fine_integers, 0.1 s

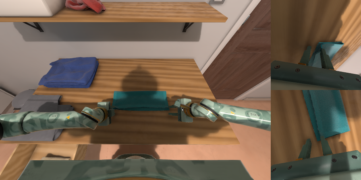R 388 -209 792, 37 37 -85, 93 -6 37, 29. L 390 133 789, 52 -19 -83, 85 6 52, 29. Base. Head 0 54. Camera 153 0 1327, 58 0 -81, 0 -100 0
38806,-20880,79245,-21230,-21507,-8508,2895,38960,13283,78947,18209,18379,3236,2901,0,0,0,-7,9500

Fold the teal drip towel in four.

38668,-21050,81419,-21195,-21535,-7632,3295,38566,13644,81371,18504,18731,2902,3301,-13,-6,3,-7,9497
